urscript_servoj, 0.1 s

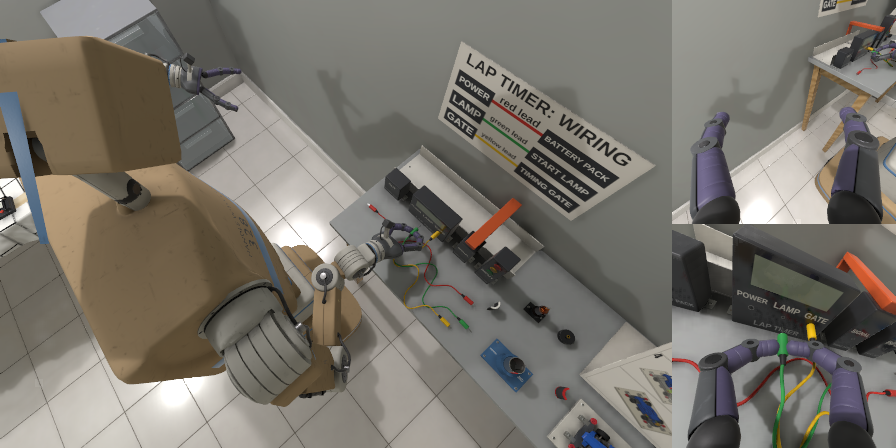R joints 0 14 -49 101 56 -32 75, 451 -214 45, 90 -13 -41, 2 -95 32, 6, tips 0 -12 130, 0 10 130. L joints -33 45 55 109 -70 21 132, 326 444 197, 72 -56 -41, -60 -80 2, 126, tips 0 75 146, 0 -74 147. Torso joints 537. Base. Camera 126 -363 917, 18 34 -92, 76 -64 -9
servoj([0.0030, 0.2410, -0.8598, 1.7623, 0.9715, -0.5513, 1.3013]) # right
rq_move(244) # right
set_thumb([0.000, -0.012, 0.130]) # right
set_index([0.000, 0.010, 0.130]) # right
servoj([-0.5771, 0.7893, 0.9650, 1.8955, -1.2226, 0.3640, 2.3017]) # left
rq_move(0) # left
set_thumb([0.000, 0.075, 0.146]) # left
set_index([0.000, -0.074, 0.147]) # left
set_torso([0.537])
set_base([0.000, 0.000, 0.0000])

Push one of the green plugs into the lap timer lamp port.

servoj([0.0382, 0.1778, -0.8470, 1.6562, 0.9957, -0.5121, 1.3041]) # right
rq_move(255) # right
set_thumb([0.000, 0.004, 0.118]) # right
set_index([0.000, -0.015, 0.113]) # right
servoj([-0.5772, 0.7881, 0.9653, 1.8978, -1.2226, 0.3636, 2.3026]) # left
set_base([0.000, 0.000, 0.0001])
